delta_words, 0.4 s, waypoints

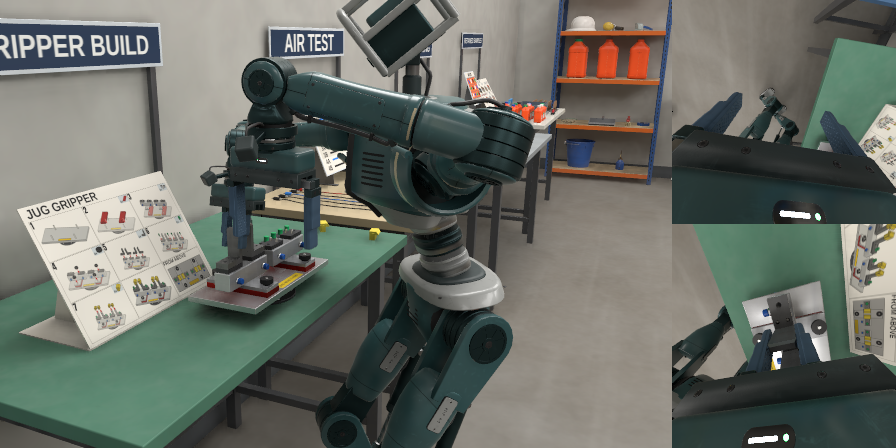R -218 419 1355, -9 98 -19, -90 1 44, 30. L -87 263 890, 0 100 0, -87 0 50, 110. Base. Camera 578, 0 27 96, 100 0 0

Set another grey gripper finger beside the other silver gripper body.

R up 3 away 1 tipaway 0 open 11 L right 0 B500500500
